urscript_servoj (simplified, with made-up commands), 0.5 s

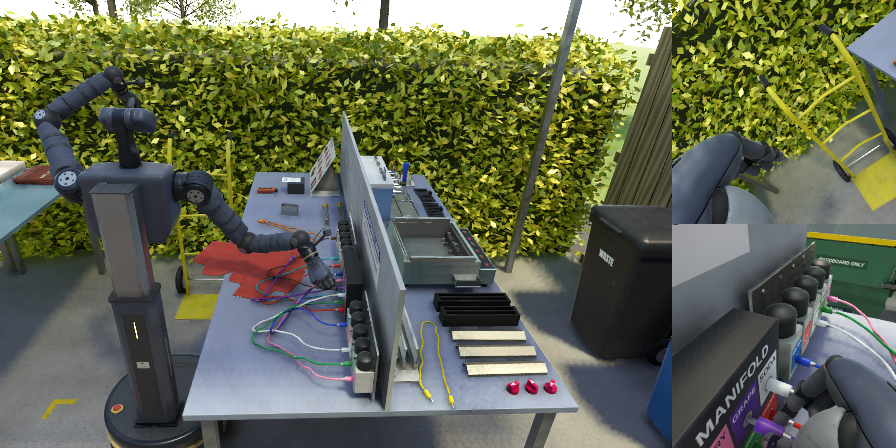R joints 17 26 117 102 144 67 -124, -127 -744 125, 5 -56 -83, -100 -10 0, 1, tips 18 36 124, 16 58 125, 6 45 62, -10 43 55, -22 42 50. L joints 129 33 -82 85 91 -99 52, 530 144 589, 0 0 -100, -100 0 0, 96, tips 15 12 123, 21 -106 124, 4 -106 125, -13 -107 122, -28 -104 102. Torso joints 760. Base. Camera -1492 -630 1081, 89 -7 -45, -6 -100 4
right: servoj([0.2897, 0.4558, 2.0364, 1.7820, 2.5216, 1.1648, -2.1633])
right: rq_move(254)
right: set_thumb([0.018, 0.036, 0.124])
right: set_index([0.016, 0.058, 0.125])
right: set_middle([0.006, 0.045, 0.062])
right: set_ring([-0.010, 0.043, 0.055])
right: set_little([-0.022, 0.042, 0.050])
left: servoj([2.2474, 0.5749, -1.4323, 1.4846, 1.5842, -1.7275, 0.9129])
left: rq_move(0)
left: set_thumb([0.015, 0.012, 0.123])
left: set_index([0.021, -0.106, 0.124])
left: set_middle([0.004, -0.106, 0.125])
left: set_ring([-0.013, -0.107, 0.122])
left: set_little([-0.028, -0.104, 0.102])
set_torso([0.760])
set_base([0.000, 0.000, 0.0000])

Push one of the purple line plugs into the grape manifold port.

right: servoj([0.2883, 0.4595, 2.0348, 1.7731, 2.5204, 1.1610, -2.1600])
right: rq_move(255)
right: set_thumb([0.020, 0.068, 0.108])
right: set_index([0.023, 0.025, 0.107])
right: set_ring([-0.010, 0.043, 0.056])
right: set_little([-0.022, 0.042, 0.051])
left: servoj([2.2477, 0.5724, -1.4326, 1.4834, 1.5839, -1.7278, 0.9138])
set_base([0.000, 0.000, 0.0002])
